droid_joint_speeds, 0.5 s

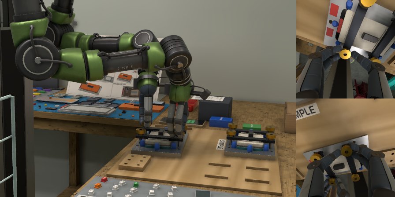R joints -30 2 96 33 -75 124, 429 43 63, -1 0 -100, -11 -99 0, 24, tips 0 -20 145, 12 21 146, -12 21 146. L joints -11 -25 120 35 -76 117, 315 114 62, -1 1 -100, 32 -95 -1, 23, tips 0 21 144, 12 -19 146, -12 -19 147. Torso joints 731. Base. Camera 669 -1224 411, -25 95 -20, 97 26 3

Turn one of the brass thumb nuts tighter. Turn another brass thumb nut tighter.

[0.00, 0.28, -0.35, 0.08, -0.95, -1.31, 0.84, 0.000, 0.004, 0.002, 0.000, -0.006, 0.000, 0.000, -0.010, 0.000, -0.29, -0.10, 0.05, -0.76, 0.50, 1.35, 0.82, 0.000, 0.007, 0.002, 0.000, 0.008, 0.000, 0.000, 0.010, 0.000, 0.000, 0.000, 0.000, 0.000]
